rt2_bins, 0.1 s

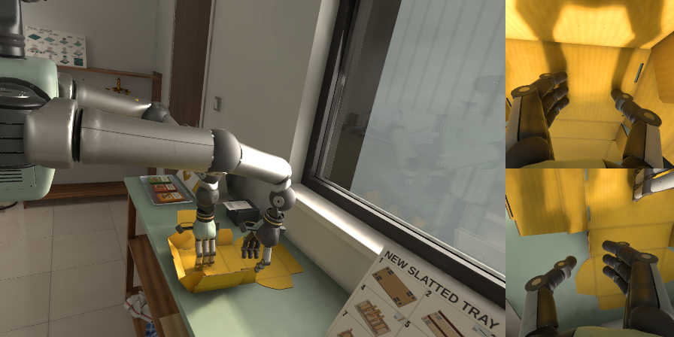R 644 -143 99, -15 14 -98, 13 98 12, 40, tips 0 -30 145, 23 27 146, 0 28 146, -23 28 146. L 541 33 21, 1 -1 -100, 13 99 -1, 66, tips 0 43 146, 23 -42 147, 0 -41 147, -23 -41 147. Base. Camera 145 -817 669, 52 80 -31, 85 -50 15

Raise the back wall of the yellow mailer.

0 128 128 127 128 128 128 178 128 130 128 128 127 128 128 127 128 128 127 128 128 128 128 128 128 128 152 128 128 128 128 128 128 128 128 128 128 128 128 128 128 128
